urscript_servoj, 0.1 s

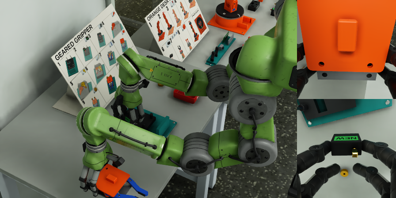R joints -33 23 24 70 121 146 -11, 521 86 980, 7 4 -100, -97 24 -6, 35, tips 18 -25 147, 18 26 147, -18 17 144, -18 -17 144. L joints 20 -13 64 62 119 149 8, 470 336 964, 0 0 -100, 2 100 0, 89, tips 18 54 147, 18 -52 147, -18 -51 147, -18 54 147. Torso joints 786. Base. Camera -109 1068 2130, 36 -65 -67, -88 -48 0
servoj([-0.5761, 0.3957, 0.4129, 1.2257, 2.1131, 2.5419, -0.2006]) # right
rq_move(183) # right
set_thumb([0.018, -0.025, 0.147]) # right
set_index([0.018, 0.026, 0.147]) # right
set_middle([-0.018, 0.017, 0.144]) # right
set_ring([-0.018, -0.017, 0.144]) # right
servoj([0.3417, -0.2205, 1.1089, 1.0863, 2.0821, 2.5995, 0.1434]) # left
rq_move(74) # left
set_thumb([0.018, 0.054, 0.147]) # left
set_index([0.018, -0.052, 0.147]) # left
set_middle([-0.018, -0.051, 0.147]) # left
set_ring([-0.018, 0.054, 0.147]) # left
set_torso([0.786])
set_base([0.000, 0.000, 0.0000])

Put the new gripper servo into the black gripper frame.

servoj([-0.5361, 0.2963, 0.5055, 1.2515, 2.1557, 2.4844, -0.6530]) # right
rq_move(215) # right
set_thumb([0.018, -0.008, 0.141]) # right
set_index([0.018, 0.003, 0.139]) # right
set_middle([-0.018, 0.003, 0.139]) # right
set_ring([-0.018, -0.003, 0.139]) # right
servoj([0.3411, -0.2207, 1.1118, 1.0834, 2.0786, 2.6020, 0.1414]) # left
rq_move(104) # left
set_thumb([0.018, 0.036, 0.147]) # left
set_index([0.018, -0.025, 0.145]) # left
set_middle([-0.018, -0.027, 0.146]) # left
set_ring([-0.018, 0.028, 0.147]) # left
